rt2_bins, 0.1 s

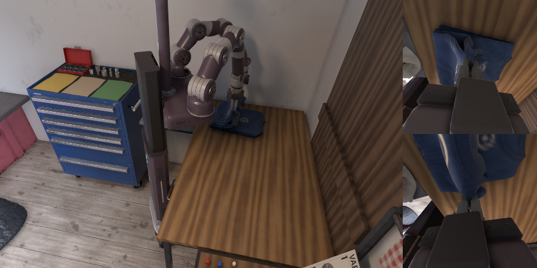R 365 57 990, -1 0 -100, 82 -57 -1, 10. L 490 231 990, -1 0 -100, 82 -58 -1, 10. Base. Camera -278 -1122 1865, 27 72 -64, 95 -32 3

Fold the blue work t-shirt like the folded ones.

0 132 125 121 128 128 128 238 132 125 121 128 128 128 236 128 128 128
